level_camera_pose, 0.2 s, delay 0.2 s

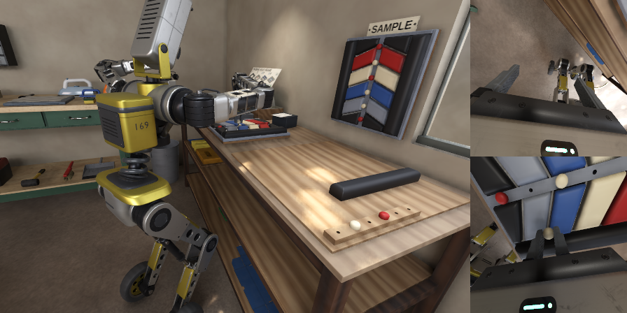R 27 276 1149, 0 100 -1, 93 1 38, 20. L -353 206 1183, 0 100 0, 79 0 -62, 110. Base. Camera 364, 1 39 92, 100 -3 0
R507569537500600499593501538020 L412551546500600500579500438110 B500500500

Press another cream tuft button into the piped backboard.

R496571552500600500593500538000
